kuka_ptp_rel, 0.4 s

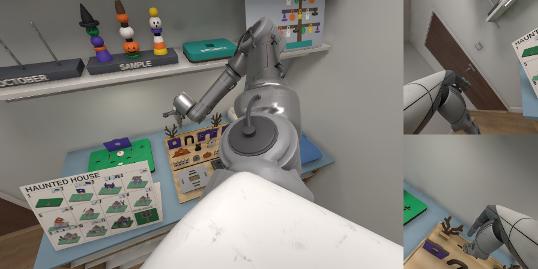R joints 67 91 -115 115 22 -47 122, 531 -534 983, -1 1 -100, 78 -62 -1, 8, tips 16 33 135, 17 68 136, 7 47 80, -11 43 71. L joints -10 52 -20 132 -7 -50 57, 520 354 1042, 46 0 -89, -89 1 -46, 104, tips 9 10 133, 25 -112 135, 6 -113 135, -11 -113 131. Torso joints 872. Base. Head -58 47. Camera 96 -68 1571, 36 -58 -73, -85 -53 0

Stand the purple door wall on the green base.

R: PTP_REL {A1 -7.91, A2 8.71, A3 0.15, A4 -1.48, A5 -8.77, A6 10.07, A7 1.83}
R: GRIP(8.2)
L: PTP_REL {A1 -0.12, A2 -0.46, A3 -0.18, A4 -0.64, A5 -0.44, A6 0.57, A7 -0.09}
SET_torso({t1 4.4})
